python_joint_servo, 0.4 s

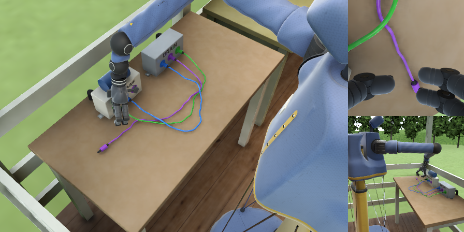R joints 92 33 -110 97 -53 10 23, 783 -51 95, -4 36 -93, -66 69 29, 28, tips 0 -26 159, 15 25 160, -15 25 160. Torso joints 881. Base. Camera 242 643 1274, 22 -55 -81, -93 -37 0
arm.servo_j([1.605, 0.578, -1.920, 1.687, -0.922, 0.183, 0.400])
arm.gripper.move(0.028)
arm.move_thumb(0.000, -0.026, 0.159)
arm.move_index(0.015, 0.025, 0.160)
arm.move_middle(-0.015, 0.025, 0.160)
torso.move(0.881)
base.move(0.000, 0.000, 0.000)

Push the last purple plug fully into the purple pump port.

arm.servo_j([1.644, 0.420, -1.996, 1.625, -0.980, 0.135, 0.229])
arm.gripper.move(0.029)
